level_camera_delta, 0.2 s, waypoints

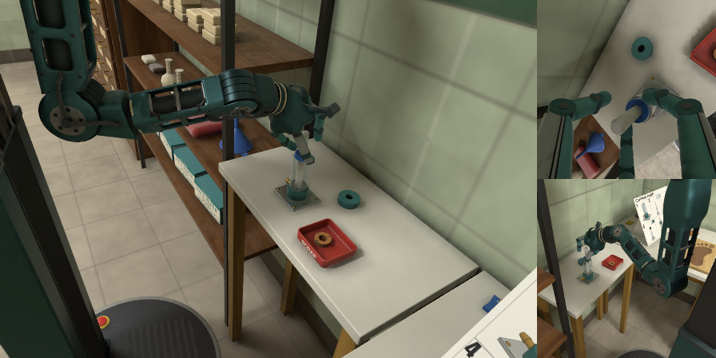R 110 420 695, 42 85 30, -70 52 -50, 49, tips 0 -32 153, 29 17 152, -29 16 153. Base. Camera 558, 4 60 80, 100 -6 0

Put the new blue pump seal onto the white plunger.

R498492499489499515500t500500500i499499500m500500500 B500500500
